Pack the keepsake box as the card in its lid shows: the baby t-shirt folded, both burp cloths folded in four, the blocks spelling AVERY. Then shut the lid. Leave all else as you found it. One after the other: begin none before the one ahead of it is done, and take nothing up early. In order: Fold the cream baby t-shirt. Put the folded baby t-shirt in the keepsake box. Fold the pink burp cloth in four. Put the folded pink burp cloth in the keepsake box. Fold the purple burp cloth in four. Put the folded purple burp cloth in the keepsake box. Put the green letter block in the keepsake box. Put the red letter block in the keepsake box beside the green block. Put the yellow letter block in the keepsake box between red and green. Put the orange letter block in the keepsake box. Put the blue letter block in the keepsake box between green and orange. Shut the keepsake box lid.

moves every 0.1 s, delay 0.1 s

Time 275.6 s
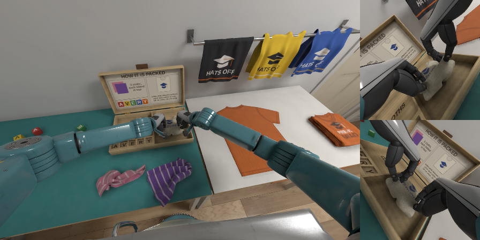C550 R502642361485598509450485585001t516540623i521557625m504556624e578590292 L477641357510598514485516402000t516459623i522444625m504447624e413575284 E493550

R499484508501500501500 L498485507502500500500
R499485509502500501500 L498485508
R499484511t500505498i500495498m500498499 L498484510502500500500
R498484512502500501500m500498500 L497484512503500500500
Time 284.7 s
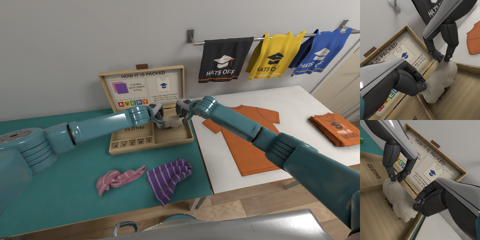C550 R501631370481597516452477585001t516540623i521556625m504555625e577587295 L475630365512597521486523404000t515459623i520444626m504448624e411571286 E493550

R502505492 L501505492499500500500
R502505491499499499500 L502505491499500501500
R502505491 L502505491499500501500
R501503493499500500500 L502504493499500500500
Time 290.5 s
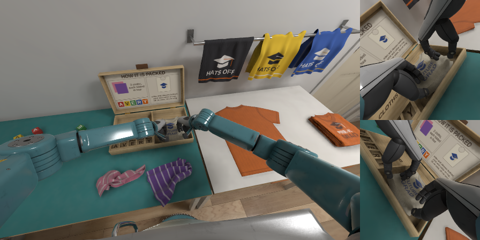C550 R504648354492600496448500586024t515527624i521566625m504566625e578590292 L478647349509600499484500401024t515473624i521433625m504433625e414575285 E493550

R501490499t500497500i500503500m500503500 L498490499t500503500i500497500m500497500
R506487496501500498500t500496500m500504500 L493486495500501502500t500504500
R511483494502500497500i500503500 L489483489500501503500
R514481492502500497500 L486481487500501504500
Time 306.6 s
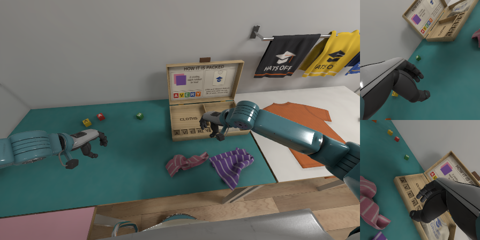C550 R532624340500600500446500584037t515521624i521573625m504573625e608579283 L419623316500600500476500403037t515479624i521427626m504427625e368541245 E493550

hold
hold
hold
Le499506496
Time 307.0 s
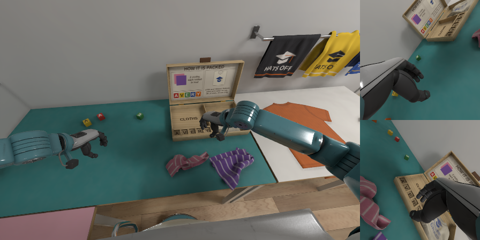C550 R532624340500600500446500584037t515521624i521573625m504573625e608579283 L419623316500600500476500403037t515479624i521427626m504427625e368541245 E493550

Le499512493
Le499513492
Le499512492
Le500513493
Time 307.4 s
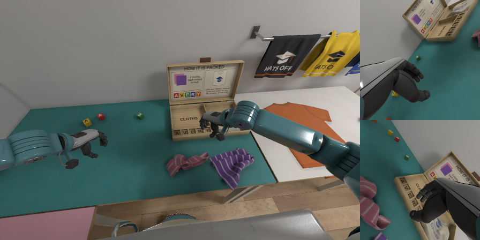C550 R532624340500600500446500584037t515521624i521573625m504573625e608579283 L419623316500600500476500403037t515479624i521427626m504427625e368545243 E493550

Le500512493
Le500511493
Le501513493
Le501513493
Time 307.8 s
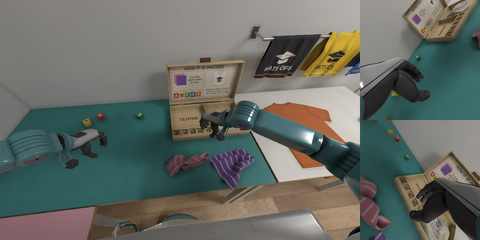C550 R532624340500600500446500584037t515521624i521573625m504573625e608579283 L419623316500600500476500403037t515479624i521427626m504427625e368550240 E493550

Le502513494
Le502513494
Le502514493
Le503516493
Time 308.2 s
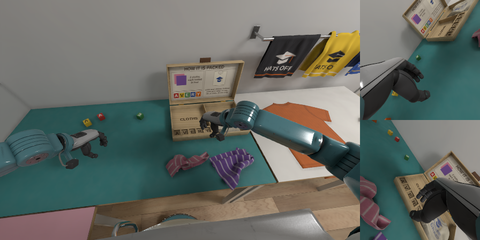C550 R532624340500600500446500584037t515521624i521573625m504573625e608579283 L419623316500600500476500403037t515479624i521427626m504427625e369556237 E493550

Le504516493
Le505517493
Le506519493
Le508522492
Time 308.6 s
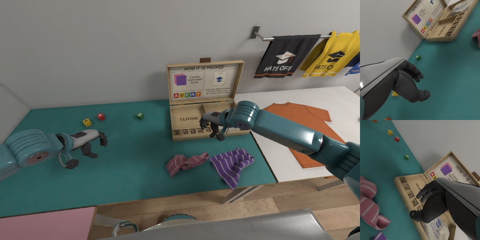C550 R532624340500600500446500584037t515521624i521573625m504573625e608579283 L419623316500600500476500403037t515479624i521427626m504427625e370563234 E493550

Le510525491
Le512527491
Le515530492
Le519532492
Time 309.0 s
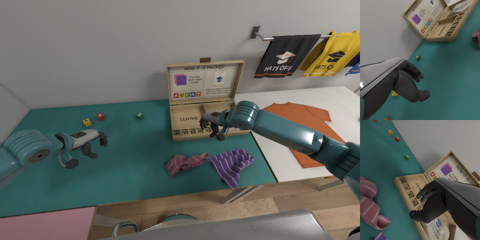C550 R532624340500600500446500584037t515521624i521573625m504573625e608579283 L419623316500600500476500403037t515479624i521427626m504427625e375573231 E493550

L501500501e523534493
L500500500e521528495
L500500500e512514497
Le503504500
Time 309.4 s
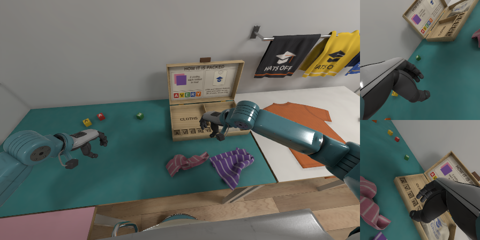C550 R532624340500600500446500584037t515521624i521573625m504573625e608579283 L419623316501600500476500403037t515479624i521427626m504427625e383586227 E493550

hold
hold
E501500
E510510
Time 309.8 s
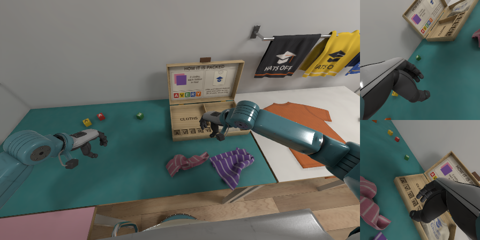C550 R532624340500600500446500584037t515521624i521573625m504573625e608579283 L419622316500600500476500403037t515479624i521427626m504427625e384587227 E493550

E527527
E540540
E537538
hold
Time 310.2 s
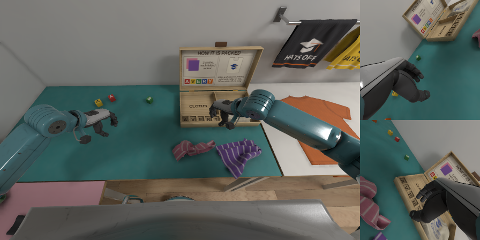C556 R544622338500600500456500590037t515521624i521573625m504573625e613577272 L430620326500600500465500406037t515479624i521427626m504427625e384585243 E500557

hold
hold
hold
hold
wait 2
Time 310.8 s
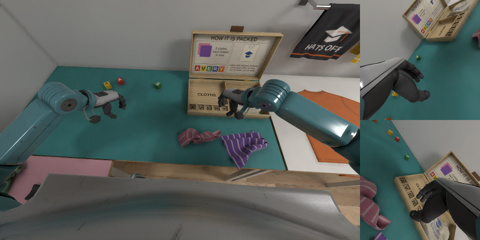C560 R550621336500600500461500592037t515521624i521573625m504573625e615576266 L435620331500600500460500409037t515479624i521427626m504427625e385584250 E503560

R500502499500495500500t500501500i500498500m500498500 L511502495503501497500t500499500i500501500m500501500
R501504497500491500500t500505499i500496499 L522505491505502494500
R502504496500489500500t500502500i500498500 L527506489506502494500
R501504496500488500500t500503500i500498500 L527506489506502493500
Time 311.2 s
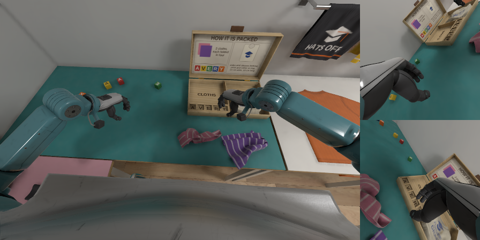C560 R550622335500600500453500588033t515523624i521570625m504571625e616575266 L441621329506600505458507409035t515478624i521428626m504428625e386586247 E503560

R501505497500488500500t500508499i500494499m501496499 L527506489506502493500
R501505497500489500500t500499501i499500500m500499500 L526506489506502493500
R501504496500489500500t500505499i500496499m500497499 L527506489506502493500
R501504496500489500500t500497501i500502501m500499501 L527506489506502493500
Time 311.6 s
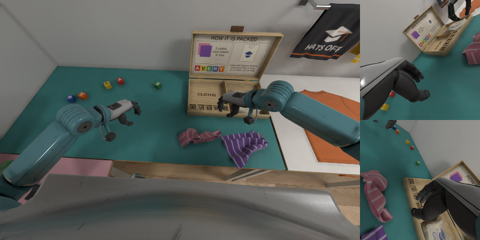C560 R550624334500600500438500579027t515527624i521567625m504569625e618573265 L453623325516598514457519412035t515478624i521428626m504428625e391591241 E503560

R501505497500489500500t500505499i500497500m500498500 L527506489506502494500
R501505497500489500500t500498501i500502501m500500501 L526506489506502494500
R501505496500489500500 L526507489506502493500
R500505496500488500500m500501500 L525507489506502493500
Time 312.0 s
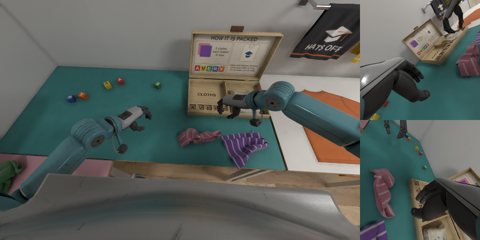C560 R551626332500600500426500567025t515528624i521567625m504568625e619571265 L465626320525594522457531415035t515478624i521428626m504428625e397596234 E503560

R500506496500487500500 L524508488506501493500
R500506496500485500500 L523509487506501493500
R501507496500485500500 L522510486506501493500
R500508496500485500500 L521510485506501493500
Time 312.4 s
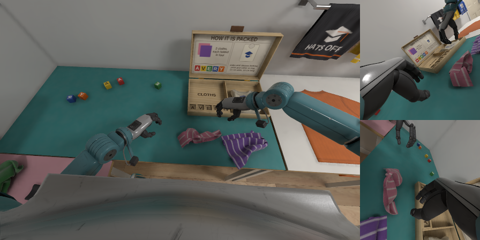C560 R551629330500600500414500551028t515526625i521568626m504569625e619571266 L476629315535589530459543420035t515478624i521428626m504428625e404600225 E503560

R500508496500484500500 L521511485506501492500
R500507496500484500500 L522511485506501492500
R500508496500485500500 L522511485505501493500
R500508495500485500500 L521510486505501493500
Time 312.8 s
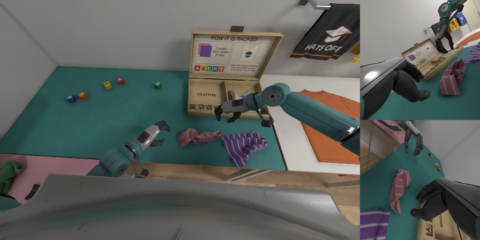C560 R551632329500600500404500530028t515526625i521568626m504569625e617571268 L486633309545581537463554425035t515478624i521428626m504428625e410601218 E503560

R500508495500484500500 L521510486505501493500
R501508496500484500500 L521511486506501493500
R500508496500485500500 L520511488506501493500
R500507497500486499500 L518510491505501493500
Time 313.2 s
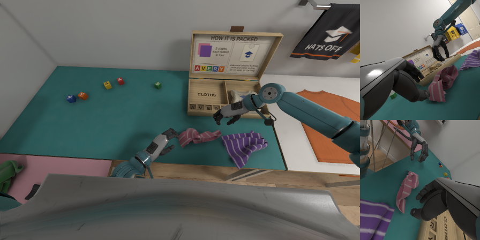C560 R551635327499600500400499507028t515526625i521568626m504569625e615573270 L495638303554573543468564430035t515478624i521428626m504428625e415602214 E503560

R500507497500489499500 L515508496
R500507498500493500500 L512507500
R500508498500495500500 L509505505
R500508498500496500500 L507506507
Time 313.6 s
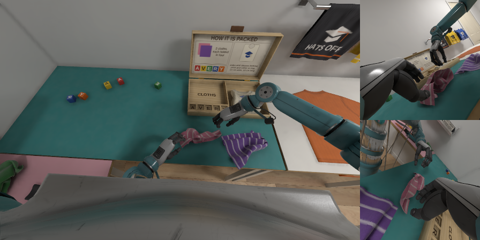C560 R551638325500600500400500492028t515526625i521568626m504569625e612574272 L501641302557569545471568433035t515478624i521428626m504428625e420603215 E503560

R500507498500496500500 L506506508
R500507498500495500500 L506505508
R500507498500495500500 L506505508
R500507499500496500500 L505505508
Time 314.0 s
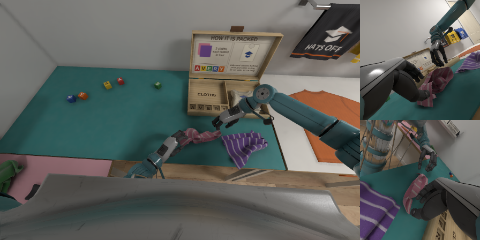C560 R551642324500600500401500485028t515526625i521568626m504569625e610576273 L504643306557569545471568433035t515478624i521428626m504428625e422605218 E503560

L503503505
hold
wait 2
R500500500
R500502500 L502500501
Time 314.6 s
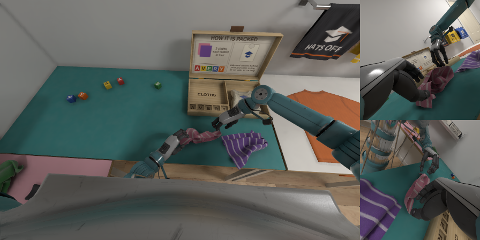C560 R551643324500600500402500482028t515526625i521568626m504569625e609576274 L505644308557569545471568433035t515478624i521428626m504428625e424606220 E503560

R500505500 L505500503
R500507500 L508500505501500499500
R500507500 L509500506
R500507500 L509499505
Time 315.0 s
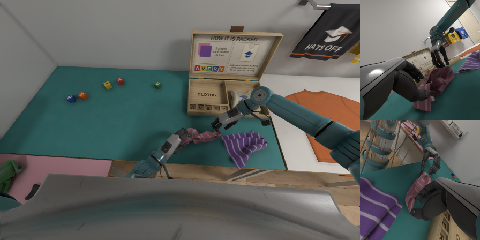C560 R551645324500600500402500482028t515526625i521568626m504569625e609577274 L508644309558568545472569433035t515478624i521428626m504428625e426607222 E503560

R500508500500499499500 L508499505
R500508500 L508499505
R500507501e497499503 L508499506
R500508500 L506500506
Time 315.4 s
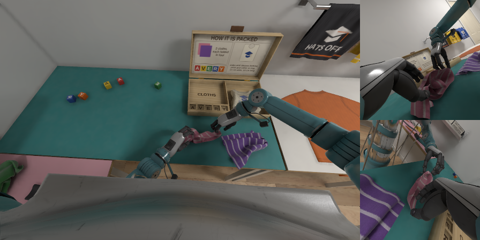C560 R551649324501600500402501482028t515526625i521568626m504569625e607578274 L511644311558568545472569433035t515478624i521428626m504428625e429608224 E503560

R500507500 L504500507
R500508500 L503500508
R500508501 L502500508
R499508500 L501500508
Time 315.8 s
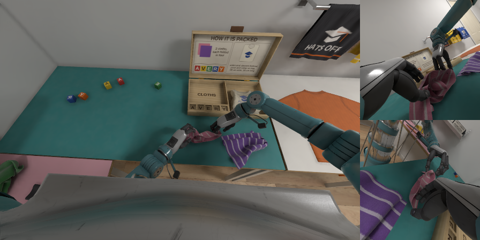C560 R551652325501600500402501482028t515526625i521568626m504569625e606579275 L513644315558568545472569433035t515478624i521428626m504428625e431609226 E503560

R500508500 L501500508
R500506500 L501500507
hold
hold
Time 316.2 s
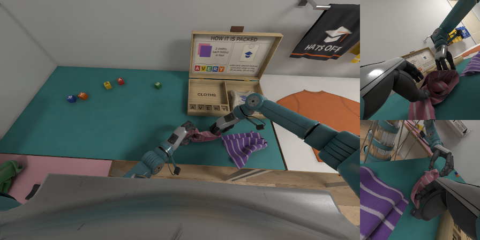C560 R551655325501600500402501482028t515526625i521568626m504569625e604580275 L513644318558568545472569433035t515478624i521428626m504428625e432609229 E503560

hold
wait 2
L502498500
L503496500
L504496501500500501500
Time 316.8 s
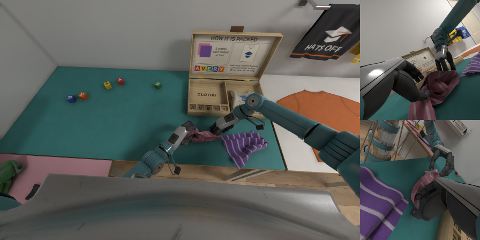C560 R551655325501600500402501482028t515526625i521568626m504569625e604580275 L514644318558568545472569433035t515478624i521428626m504428625e432609230 E503560

L504496501
L504497502
L503498503
L502499505
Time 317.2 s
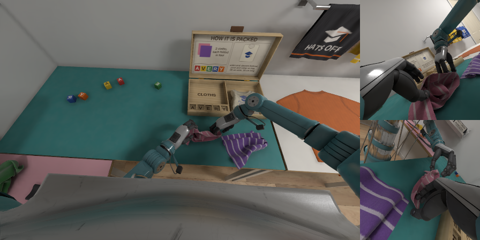C560 R551655325501600500402501482028t515526625i521568626m504569625e604580275 L515642318557568545471568433035t515478624i521428626m504428625e434609229 E503560

L502500506
L501500506
L501499506
L501500506
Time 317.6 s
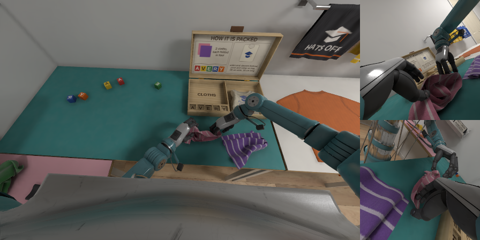C560 R551655325501600500402501482028t515526625i521568626m504569625e604580275 L516642321557568545471568433035t515478624i521428626m504428625e434610231 E503560

L501500506
L500500504
hold
hold
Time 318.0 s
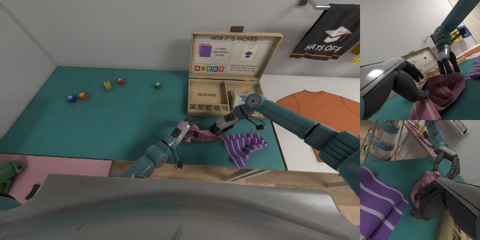C560 R551655325501600500402501482028t515526625i521568626m504569625e604580275 L516642323557568545471568433035t515478624i521428626m504428625e435610234 E503560

Rt500501500i500498500m500499500 Li500502500m500501500
R500500500499501501500t500503500 Lt500498500
R501500500t500507499i500495499m500498500 L500501499499500500500t501493499i500505499m500502499
Rt500503500i500497500m500496500 Lt500495500i500504500m500505500
Rt500504499i500496499m500498499 L499501499t500497499i500504499m500502499
Rt499500500i500499500m500498500 L499501499t500501500i500501500m500501500
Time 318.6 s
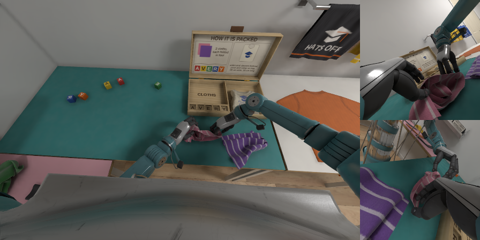C560 R551655325500600499402500482020t515530624i521564625m504567625e604581275 L516642323557569545471568432027t515473624i521432625m504430625e435610233 E503560

Rt500503500i500496500m500495500 L499501498t500497500i500505500m500505500
R501501500m500496500 L500502498t500498501i500503501m500504501
Rt500503500i500496500m500495500 Lt500497500i500504500m500504500
Rt500501500i500499500m500499500 L500501499t500496500i500505500m500505500
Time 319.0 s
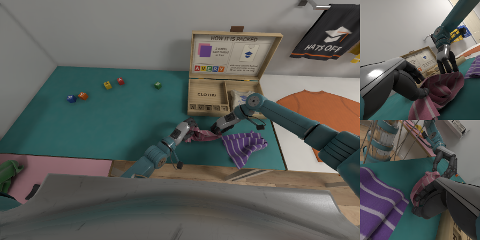C560 R551655325500600499402500482014t515532624i521561625m504562625e604581275 L516643322557569545471568432021t515472624i521436626m504435625e434610233 E503560

Rt500506498i500496498m500498499 L499501499t500496500i500506500m500505500
Rt501512496i500492497m500496498 L499501498t500496500m500505500
R501500500t501514495i500491497m500495498 Lt500496500i500506500m500505500
L500501499t500496500i500506500m500505500
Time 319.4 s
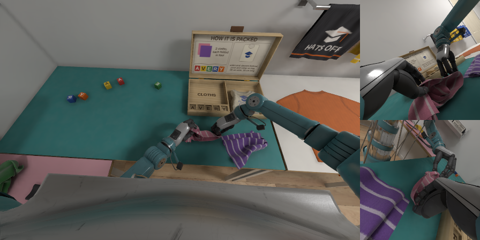C560 R552655325500600499402500482005t516538623i521556624m504559624e604581275 L516643321557569544471568432012t515468624i521442626m504440625e434610233 E503560

Rt501506498 L500501499t500496500i500507500m500505500
Rt501505499 L500501499t500496500i500507499m500505500
Ri499496499 Lt500496500i500507498m500505500
Rt501504499m500499500 Lt500496500m500505500
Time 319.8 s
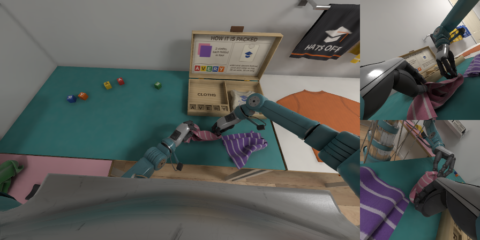C560 R552655325500600499402500482000t516545620i521553623m504555623e604581274 L516644321557569545471568432002t516464624i521449626m504446626e434610232 E503560

Rt501505498i499495498m500498500 Lt500494500m500506500
Ri500494498 Lt500495499m500502499
Rt500495503i500499501m500500502 Lt501488496i499508497m500504497
Rm500499502 Lt501481493i498513495m500507496
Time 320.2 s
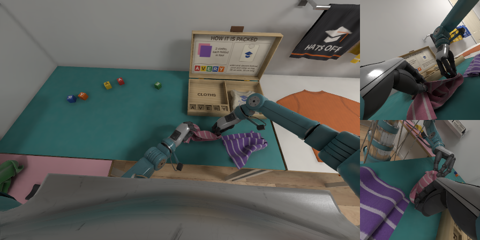C560 R552655325500600499402500482000t515545621i521554624m504554623e604581274 L516644321557569544471568432000t515464626i522449626m504449626e434610232 E503560

Rt501496503i500498501m500498502 Lt502480492i498514494
Rt501501501i500497500m500496500 Lt502480493
Ri500496500m500495500
Rt500504501i500495500m500495500
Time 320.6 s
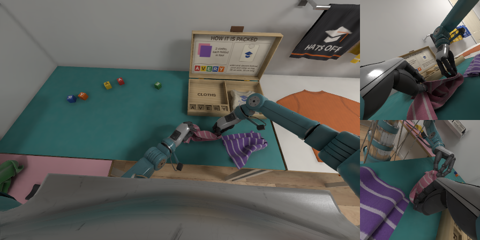C560 R552655325500600499402500482000t515541624i521552625m504552625e604581274 L516644321557569545471568432000t515463625i522450625m503451625e434610232 E503560

Rt500504500i500495499m500495500
Rt500506500
Rt501505498i500496499m500498499
Rt502512496i499493497m501496498
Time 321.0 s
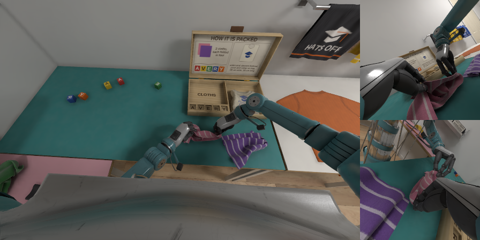C560 R552655325500600499402500482000t514541626i521549625m504548626e604581275 L516644321557569545471568432000t516463625i522450625m503451625e434610232 E503560

Rt502520493i498488495m501494497
Rt502521493i498487495m501493497
Ri499487494
hold
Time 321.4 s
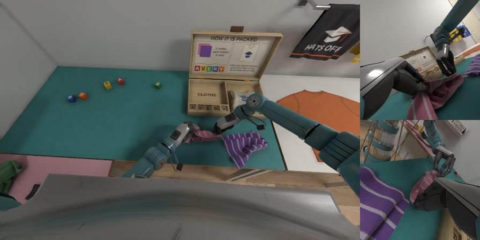C560 R552655325500600499402500482000t514543625i520549625m504548626e604581274 L516644321557569545471568432000t516463625i522450625m503451625e434610232 E503560

hold
hold
Ri495491496
Rm500493496
Rm500494496
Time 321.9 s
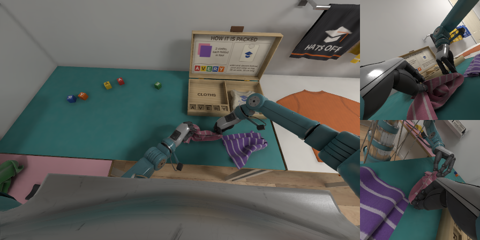C560 R552655325500600499402500482000t514545625i524547625m504548626e604581274 L516644321557569545471568432000t516463625i522450625m503451625e434610232 E503560

R500498501t503510496i498494497m500498497
R501496501t503498499i499504500m500507500
R501494501t502491499i500511501m500510500
R501494501t502498500i499501500m500501500
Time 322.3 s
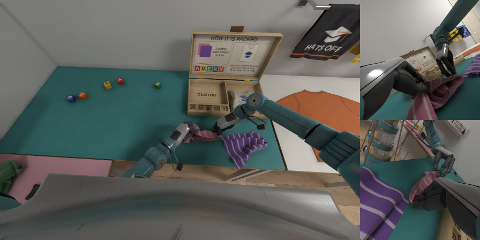C560 R552654325500600499402500482000t513545625i522550625m503550626e605580275 L516644321557569545471568432000t516463625i522450625m503451625e434610232 E503560

R501495501t502494500i500504500m501503499
R501495501t501492500i500506499m501506499
R501494501t500489500i500511500m501511500
R501494501t500491500m500509500
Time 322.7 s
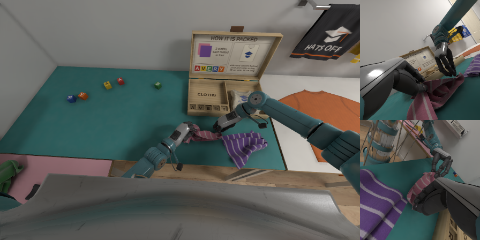C560 R552652325500600499402500482003t515538624i521555625m504556625e606579275 L516644321557569545471568432000t516463625i522450625m503451625e434610232 E503560

R500495501
R500495501
R500495501
R501495501t500497500i500502500m500502500
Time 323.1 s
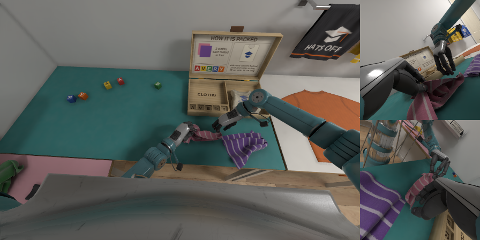C560 R552650326500600499402500482020t515530624i521565626m504565625e606578275 L516644321557569545471568432000t516463625i522450625m503451625e434610232 E503560

R501494500500502500500t500496500i500504499m500504500
R501492500500504500500
R501491500500505500500i500502500
R500491501500504500500
